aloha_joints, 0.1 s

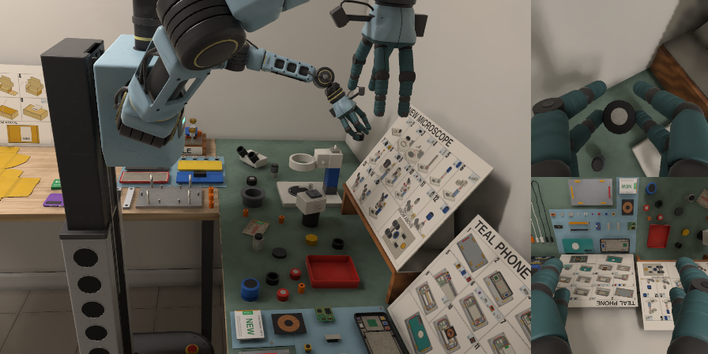R joints 160 44 -140 73 -50 110 105, 442 -358 1341, 0 0 -100, 0 100 0, 112, tips 19 -66 131, 19 66 131, -19 66 131, -19 -66 131. L joints 85 51 -96 62 -67 37 -120, 701 322 1015, 62 -35 -71, -49 -87 -1, 26, tips 19 21 131, 19 -21 131, -19 -24 132, -19 24 132. Torso joints 762. Base. Camera 169 -1008 1530, 14 88 -46, 99 -12 7
[1.476, 0.886, -1.681, 1.090, -1.176, 0.646, -2.094, 0.23, 0.019, 0.021, 0.131, 0.019, -0.021, 0.131, -0.019, -0.024, 0.132, -0.019, 0.024, 0.132, 2.788, 0.760, -2.438, 1.277, -0.868, 1.922, 1.840, 1.00, 0.019, -0.066, 0.131, 0.019, 0.066, 0.131, -0.019, 0.066, 0.131, -0.019, -0.066, 0.131, 0.762, 0.000, 0.000, 0.000]

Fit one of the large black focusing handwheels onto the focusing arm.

[1.629, 0.928, -1.895, 1.383, -1.625, 0.539, -1.632, 0.24, 0.019, 0.021, 0.131, 0.019, -0.021, 0.131, -0.019, -0.009, 0.128, -0.019, 0.009, 0.128, 2.789, 0.760, -2.438, 1.277, -0.868, 1.922, 1.839, 1.00, 0.019, -0.066, 0.131, 0.019, 0.066, 0.131, -0.019, 0.066, 0.131, -0.019, -0.066, 0.131, 0.762, 0.000, 0.000, 0.000]
